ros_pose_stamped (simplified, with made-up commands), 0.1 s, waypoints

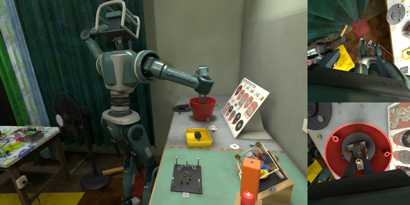R 444 -321 142, 0 0 -100, 56 -83 0, 22. L 247 252 523, 0 0 -100, 0 -100 0, 110. Base. Camera -627 -983 541, 64 70 -30, 72 -69 -8
right_pose: {position: {x: 0.4440, y: -0.3206, z: 0.1422}, orientation: {x: 0.956, y: 0.293, z: 0.000, w: 0.000}}
right_gripper: {position: 0.0218}
left_pose: {position: {x: 0.2467, y: 0.2518, z: 0.5230}, orientation: {x: 1.000, y: 0.000, z: 0.000, w: 0.000}}
left_gripper: {position: 0.1100}
base: {forward: 0.0000, left: 0.0000, turn_left: 0.000}

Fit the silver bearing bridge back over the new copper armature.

right_pose: {position: {x: 0.4437, y: -0.3196, z: 0.1389}, orientation: {x: 0.956, y: 0.294, z: 0.000, w: 0.000}}
right_gripper: {position: 0.0176}
base: {forward: 0.0003, left: 0.0003, turn_left: 0.000}
